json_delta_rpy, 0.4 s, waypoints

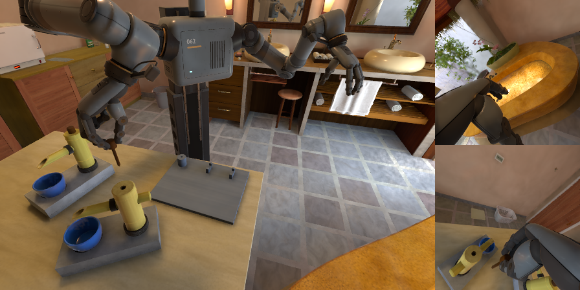R 475 -429 287, 1 0 -100, 5 -100 0, 10, tips 16 34 123, 25 59 124, 6 61 125, -14 43 56. L 501 342 288, 0 0 -100, -100 0 0, 96, tips 17 13 122, 29 -106 123, 6 -107 125, -18 -107 121. Base. Camera 930 -416 553, -70 41 -58, 50 87 1

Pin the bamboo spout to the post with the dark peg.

{"right": {"position": {"x": 57.9, "y": -3.0, "z": -0.1}, "rotation": {"roll": -0.1, "pitch": -0.5, "yaw": 7.4}, "grip": 0.00, "thumb": {"thumb_x": 5.1, "thumb_y": 33.5, "thumb_z": -15.9}, "index": {"index_x": -1.0, "index_y": -17.1, "index_z": -7.2}, "middle": {"middle_x": 0.0, "middle_y": -17.6, "middle_z": -8.5}, "ring": {"ring_x": 0.2, "ring_y": -0.4, "ring_z": 0.3}}, "left": {"position": {"x": 0.0, "y": 0.2, "z": -0.1}}}
